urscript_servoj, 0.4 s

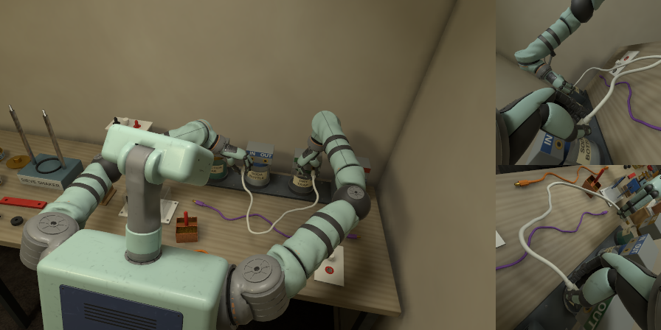R joints 104 65 -69 62 141 -115 -38, 646 -333 147, 11 -45 -89, -9 88 -46, 9, tips 11 25 105, 20 46 105, 5 48 106. L joints 95 33 -51 81 110 -62 -7, 594 -105 155, 12 -31 -94, -10 94 -32, 10, tips 11 -26 105, 20 -47 105, 6 -49 105. Torso joints 113. Base. Camera -234 -238 850, 77 11 -62, 20 -98 7
servoj([1.8119, 1.1299, -1.2061, 1.0746, 2.4684, -2.0107, -0.6641]) # right
rq_move(225) # right
set_thumb([0.011, 0.025, 0.105]) # right
set_index([0.020, 0.046, 0.105]) # right
set_middle([0.005, 0.048, 0.106]) # right
servoj([1.6507, 0.5708, -0.8901, 1.4145, 1.9187, -1.0877, -0.1244]) # left
rq_move(225) # left
set_thumb([0.011, -0.026, 0.105]) # left
set_index([0.020, -0.047, 0.105]) # left
set_middle([0.006, -0.049, 0.105]) # left
set_torso([0.113])
set_base([0.000, 0.000, 0.0000])

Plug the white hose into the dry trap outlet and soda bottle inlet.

servoj([1.8123, 1.1302, -1.2064, 1.0755, 2.4692, -2.0112, -0.6630]) # right
rq_move(254) # right
set_thumb([0.013, 0.039, 0.101]) # right
set_index([0.019, 0.039, 0.103]) # right
set_middle([0.005, 0.039, 0.102]) # right
servoj([1.6636, 0.4297, -0.8044, 1.1101, 2.0982, -1.2024, -0.4626]) # left
rq_move(255) # left
set_thumb([0.013, -0.041, 0.100]) # left
set_index([0.019, -0.041, 0.103]) # left
set_middle([0.005, -0.042, 0.102]) # left
